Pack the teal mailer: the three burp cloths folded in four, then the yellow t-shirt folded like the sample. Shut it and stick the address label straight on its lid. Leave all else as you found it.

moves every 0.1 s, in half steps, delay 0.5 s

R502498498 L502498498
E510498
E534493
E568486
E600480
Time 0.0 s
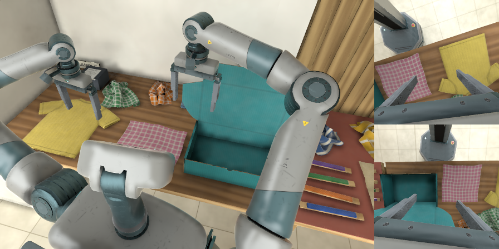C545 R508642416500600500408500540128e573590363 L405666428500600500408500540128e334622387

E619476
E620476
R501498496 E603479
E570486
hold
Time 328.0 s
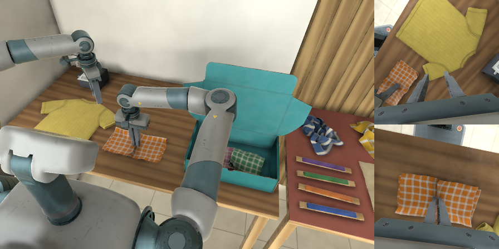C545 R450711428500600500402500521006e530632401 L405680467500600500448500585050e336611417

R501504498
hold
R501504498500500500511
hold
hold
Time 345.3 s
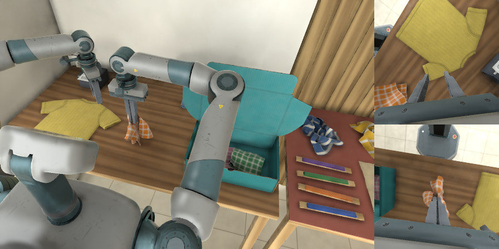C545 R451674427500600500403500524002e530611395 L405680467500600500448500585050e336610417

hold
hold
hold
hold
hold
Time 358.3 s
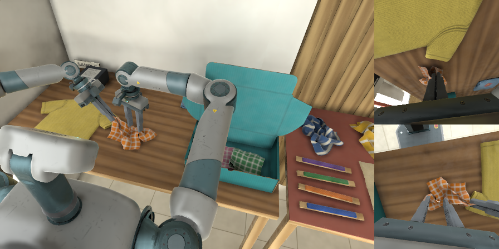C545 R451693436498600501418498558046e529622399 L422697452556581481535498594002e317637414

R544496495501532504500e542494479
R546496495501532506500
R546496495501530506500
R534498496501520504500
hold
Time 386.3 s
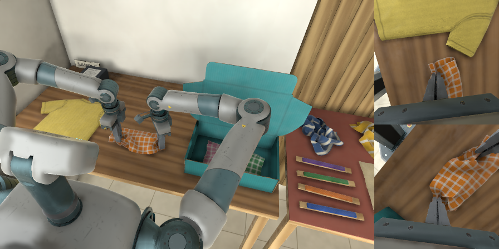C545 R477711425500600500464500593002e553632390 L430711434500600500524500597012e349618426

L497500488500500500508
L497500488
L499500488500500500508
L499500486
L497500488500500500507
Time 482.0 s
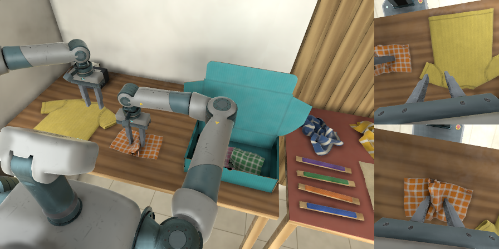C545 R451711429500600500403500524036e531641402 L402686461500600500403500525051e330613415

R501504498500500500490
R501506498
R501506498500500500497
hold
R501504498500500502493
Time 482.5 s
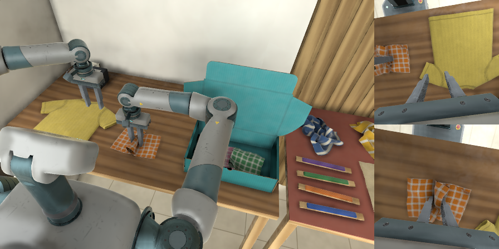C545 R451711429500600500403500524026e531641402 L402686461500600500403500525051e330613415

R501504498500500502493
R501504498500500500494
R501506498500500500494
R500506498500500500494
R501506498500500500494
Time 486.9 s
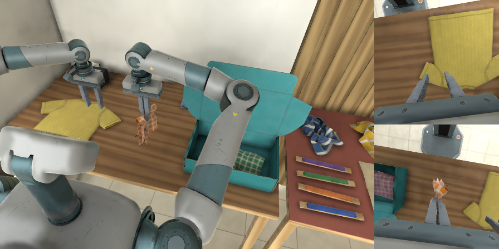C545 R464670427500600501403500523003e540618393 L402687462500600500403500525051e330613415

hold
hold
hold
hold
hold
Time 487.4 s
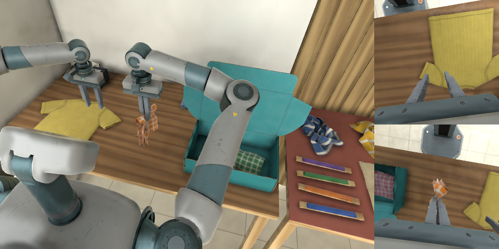C545 R464670427500600501403500523003e540618393 L402687461500600500403500525051e330613415

hold
hold
hold
hold
hold
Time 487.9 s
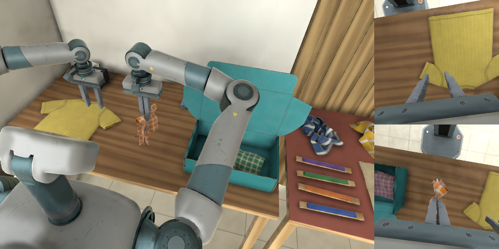C545 R464670427500600501403500523003e540618393 L402687461500600500403500525051e330613415

hold
R505496497
R523480492
R544462487500502500500
R560448485e545472466
R568448483e549456455
R572456482e550458453
R572464482498500500500
R574474482
R578482483
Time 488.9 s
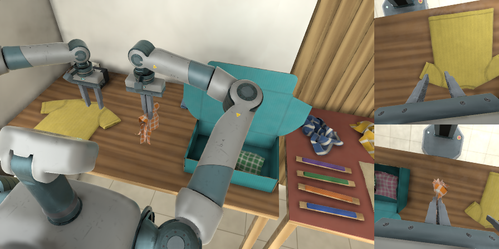C545 R469666426500600501403500524003e545616390 L402687462500600500403500525051e330613415

R582486482e559502457
R584488481e558484444
R584490481e556484443
R584490483e555496447
R583494484e551510457
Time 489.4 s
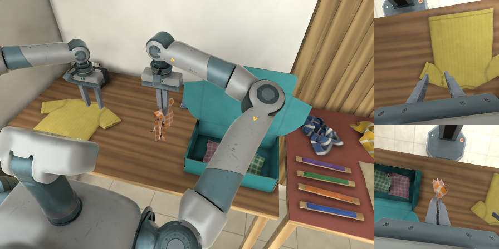C545 R484659422500600500403500524003e556610381 L402687462500600500403500525051e330613415

R579498485
R575504486
R571510487
R569520487
R567528488
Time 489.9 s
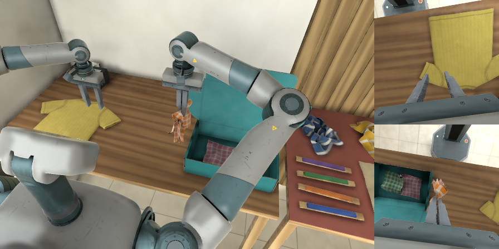C545 R502657419499600500403499524003e568609369 L402686461500600500403500525051e330613415

R557538488
R545544489e531528474
R529552493
R517556496
R507566496
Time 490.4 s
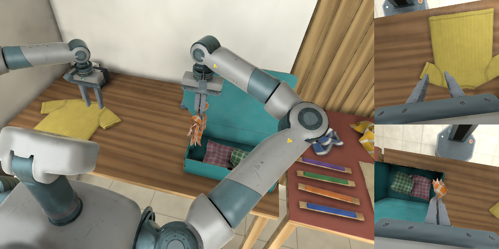C545 R518661417499600500403500524003e578614361 L402686461500600500403500525051e330613415

R503570497
R501554496
hold
hold
R500498498
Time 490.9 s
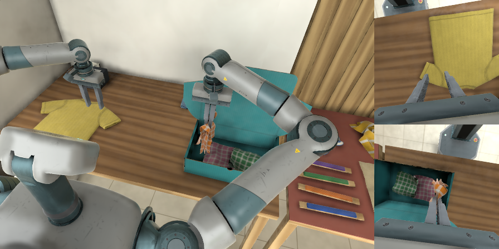C545 R524671416500600500403500524003e583621358 L402686461500600500403500525051e330613415

hold
hold
hold
hold
R500500498
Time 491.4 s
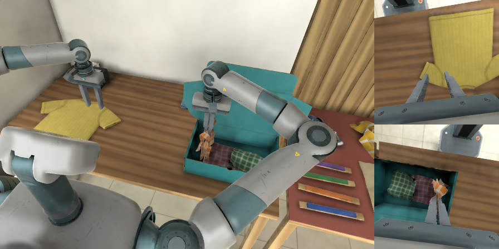C545 R524678415500600500403500524003e584624358 L402686461500600500403500525051e330613415

R498514500503500505500
R498530500505500511500
R506540499506500517500
R515542494505500521500
R523536492505500521500
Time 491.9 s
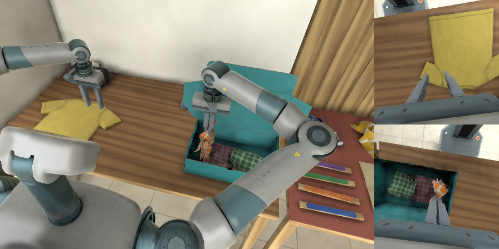C545 R524678416500600500403500524003e584624358 L402686461500600500403500525051e330613415

R527530491505500519500e533532451
R529526491504500517500e531532451
R533524490504500517500e529530450
R536528489504500517500
R542534488507500519500
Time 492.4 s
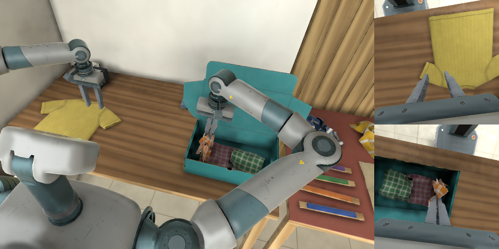C545 R526686416488599503404488524003e590632351 L402686461500600500403500525051e330613415

R544538487507500519500
R546540487505502519500
R544538487505500519500
R543534490505500519500
R540532488504500517500
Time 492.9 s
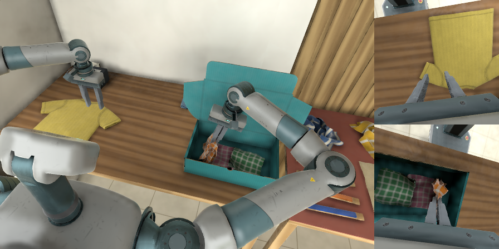C545 R533692414475597506406475523003e597639340 L402687461500600500403500525051e330613415

R538530489504500517500
R538528489506500517500
R536524489507500519500
R527516491
R513506495502500508500
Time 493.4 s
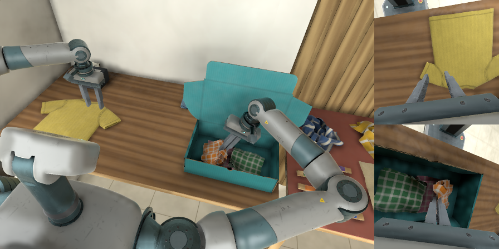C545 R542700411462592510411461522003e602647327 L402686461500600500403500525051e330613415

hold
hold
hold
hold
hold
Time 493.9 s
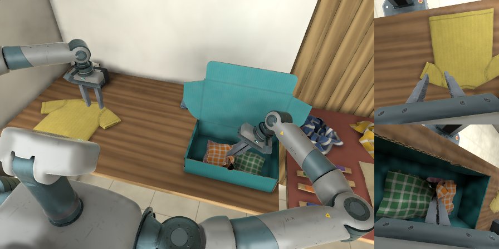C545 R549705410452587513416450521003e603651319 L402686461500600500403500525051e330613415

hold
R496498499
hold
R496498499
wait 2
R500494498500500500512
R503490497500500500527
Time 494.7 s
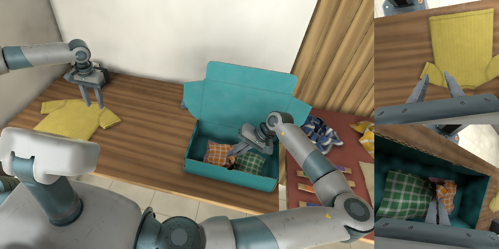C545 R549705410452587512416450521003e603651319 L402686461500600500403500525051e330613415

R507486496
R511484495500500502504
R517482494
R523482492498500500504
R531480490
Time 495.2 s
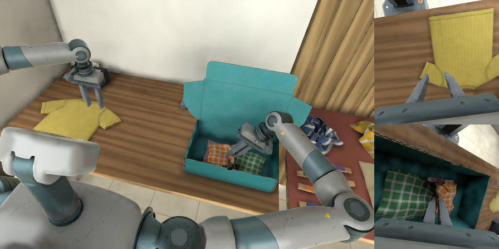C545 R549704410452587512416450521030e603651319 L402686461500600500403500525051e330613415

R534480489
R538480489500500498500e501490487
R540480488499500496503e502488489
R538478489499500494500
R533474490498500492500
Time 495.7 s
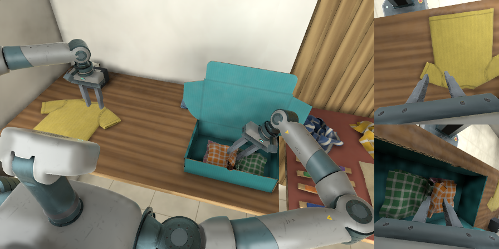C545 R553701409451586512416450521038e604650318 L402686461500600500403500525051e330613415

R523464492497500486500
R515452494495500479500
R507440496493500473500
R501434498493500471504
R494434499492500469500
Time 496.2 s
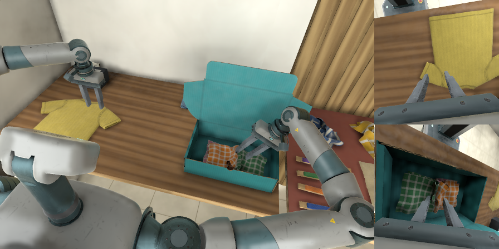C545 R561697407453588511415452521041e604648315 L402686461500600500403500525051e330613415

R484438500492500467505
R469444501491500465500
R455446503491500465500e474446570
R440450507491500465500
R434452506492500467500
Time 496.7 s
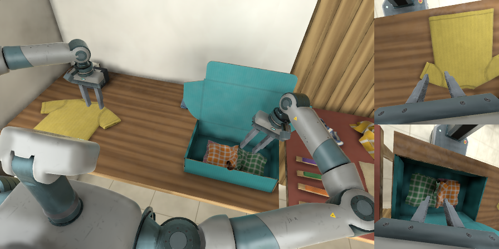C545 R563686406469595507408469523045e603642321 L402686461500600500403500525051e330613415

R450468504494500477500
R473482500497500486503
R493494498499500496500
hold
hold
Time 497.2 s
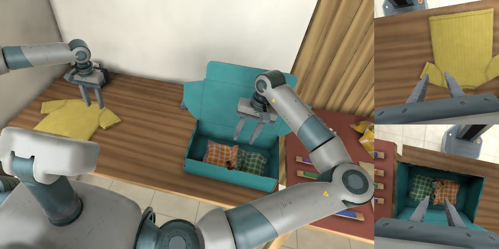C545 R554675407494600501403494525048e597632335 L402686461500600500403500525051e330613415

R498498499
hold
hold
hold
R496522499499500496521
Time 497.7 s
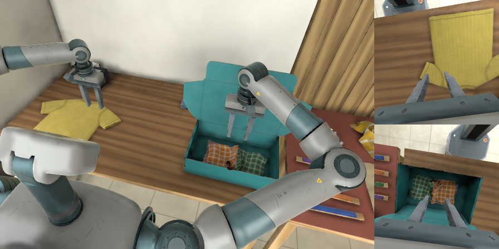C545 R551673408500600500403500524051e595629339 L402686461500600500403500525051e330613415

R491546498498498492540
R489566498498498490526
R489572498497498488525
R492572500497500488500
R494574499497500488500e495524522
R496576499e498526515
R498576499e500526508
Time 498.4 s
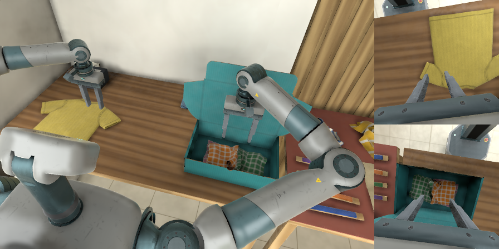C545 R550677408502600499403502524094e595631341 L402686461500600500403500525051e330613415

R500578498
R499574496
R499552496
hold
hold
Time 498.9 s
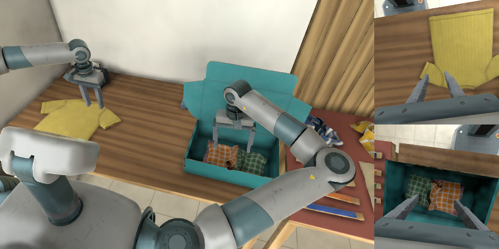C545 R549693408510599497403510524116e595636344 L402686461500600500403500525051e330613415

hold
hold
R500500500
R500504500
R500506498
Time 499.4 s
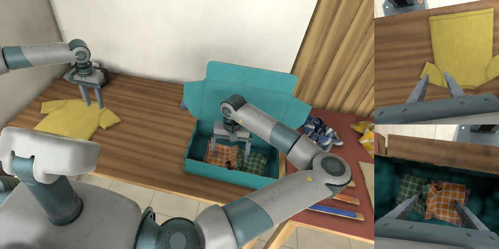C545 R549705408510599497403510524116e595641343 L402686461500600500403500525051e330613415

R500506498
R500506498
R500506498
R501508498
R501508498
R498506499
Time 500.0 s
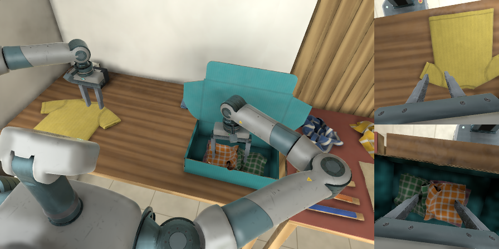C545 R549706408510599497403510524116e595641343 L402686461500600500403500525051e330613415

R490504500
R484504502
R480502503
R480502503
R480502503
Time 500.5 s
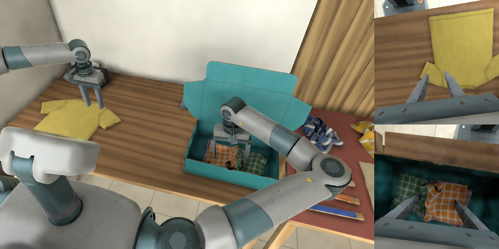C545 R549708408510600498403510524116e596642343 L402686461500600500403500525051e330613415

R482502502
hold
hold
hold
hold
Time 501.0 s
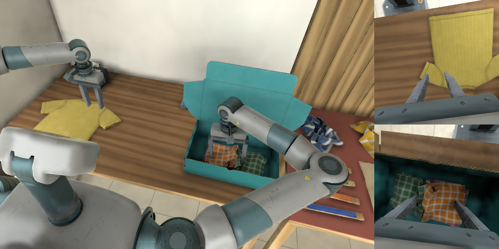C545 R545708409509600498403510524116e595642346 L402686461500600500403500525051e330613415

R497494495501500504500
R494488493502500510500
R490484492503500514500
R488480495504500516500
R485482498503500514500
R484482502503500514500
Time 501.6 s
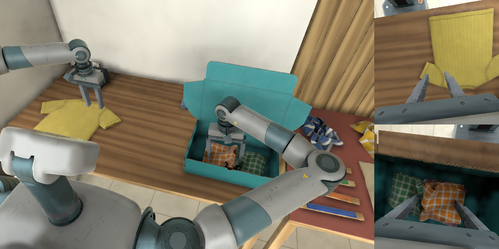C545 R544708409509600498403509524116e594642347 L402686461500600500403500525051e330613415

R482484502503500512500
R480488503503500512500
R476492504502500510500
R476496504502500508500
R478498503501500506500
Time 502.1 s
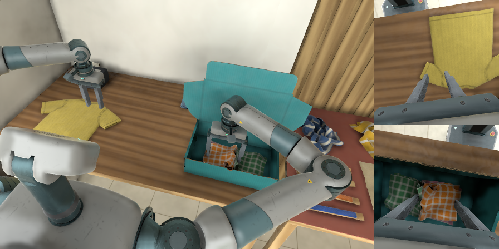C545 R542705408499600500403499524116e596642343 L402686461500600500403500525051e330613415

R480502503501500506500
R484506502
R488508501
R492510500
R494506499500500500491
